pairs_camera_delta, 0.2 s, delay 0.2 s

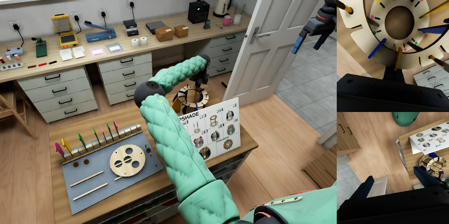R 588 -272 829, -3 65 76, -95 21 -23, 110. L 185 -148 1254, -4 66 75, -93 -29 21, 3. Base. Camera 970, 3 -65 -76

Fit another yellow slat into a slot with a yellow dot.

R: position x=+0 y=+0 z=+0 | L: position x=+0 y=+1 z=+1 rotation rx=-0.1 ry=-0.1 rz=+0.0 grip=+15 | base forward=+0 left=+0 turn_left=+0.0
